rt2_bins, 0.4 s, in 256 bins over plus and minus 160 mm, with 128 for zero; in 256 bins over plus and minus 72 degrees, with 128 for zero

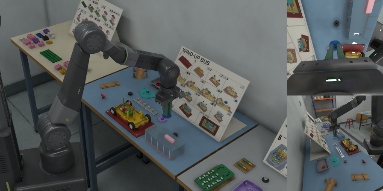R 565 46 893, 1 0 -100, -87 -50 -1, 12. Base. Camera 130 -1336 1980, 19 80 -57, 97 -23 0

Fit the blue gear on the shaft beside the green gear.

0 71 166 151 128 128 128 255 128 128 128
